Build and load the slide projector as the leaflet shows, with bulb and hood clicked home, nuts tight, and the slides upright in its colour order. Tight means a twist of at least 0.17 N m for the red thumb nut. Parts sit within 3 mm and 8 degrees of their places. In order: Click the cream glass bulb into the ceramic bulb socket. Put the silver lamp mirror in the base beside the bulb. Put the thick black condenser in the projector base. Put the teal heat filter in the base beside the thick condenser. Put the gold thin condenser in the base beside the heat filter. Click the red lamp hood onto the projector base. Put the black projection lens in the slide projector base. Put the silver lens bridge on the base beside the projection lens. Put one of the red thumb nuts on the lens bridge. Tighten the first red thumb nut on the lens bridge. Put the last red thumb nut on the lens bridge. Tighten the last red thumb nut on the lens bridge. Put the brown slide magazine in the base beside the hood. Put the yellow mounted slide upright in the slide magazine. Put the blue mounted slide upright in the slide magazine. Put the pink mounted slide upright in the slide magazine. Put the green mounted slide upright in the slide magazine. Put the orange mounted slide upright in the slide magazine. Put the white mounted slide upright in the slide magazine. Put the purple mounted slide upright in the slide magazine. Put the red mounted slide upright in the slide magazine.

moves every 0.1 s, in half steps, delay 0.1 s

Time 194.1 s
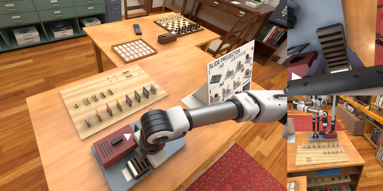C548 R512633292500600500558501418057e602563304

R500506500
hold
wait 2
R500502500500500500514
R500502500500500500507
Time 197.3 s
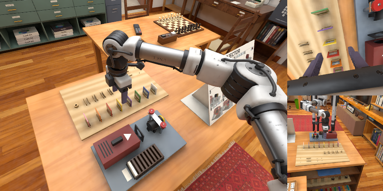C548 R482615350499600499558500418067e565555314

R498538508
R499526502
R500514500
hold
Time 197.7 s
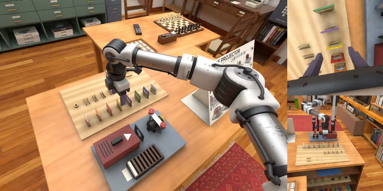C548 R480623352499600500558500418067e563559314

hold
hold
R501512503500498500500
R502526505
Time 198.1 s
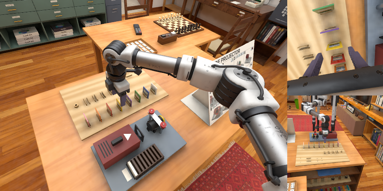C548 R480624352499600500558501419067e563559314

R500538504
R499540502
R500532500
R502520501
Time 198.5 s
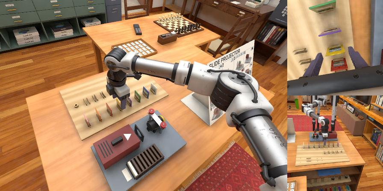C548 R480631353499600500559500419067e562563314

R500510500
R500504500
hold
R500500500500500500478
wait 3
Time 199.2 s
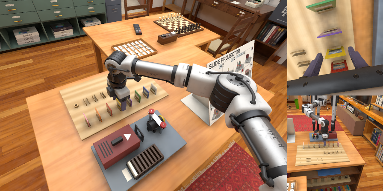C548 R480633353499600500559501419067e562564314

hold
hold
hold
hold
R500486500500500500495
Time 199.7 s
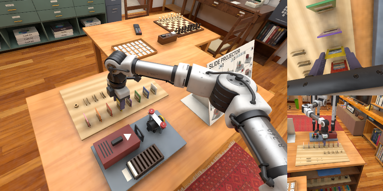C548 R480633353499600500559501419049e562564314

R501470498
R504452493e511482501
R506440485e515474501
R512434463e527468500
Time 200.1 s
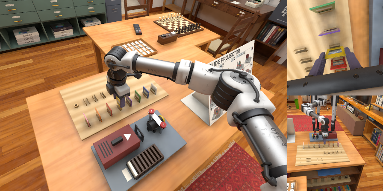C548 R481628352499600500559501419049e563562314

R520434440e542468497
R524442422
R528456411
R531468406
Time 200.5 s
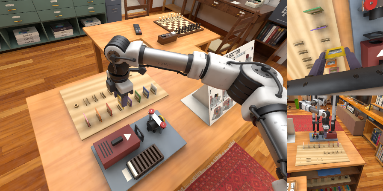C548 R485614341499600501559501419049e572555313

R533474402
R532478399
R532484399
R533492398
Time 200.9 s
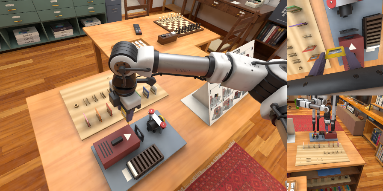C548 R491607320499600501559501419049e582551311

R533498398
R531508401
R529520409
R522536426
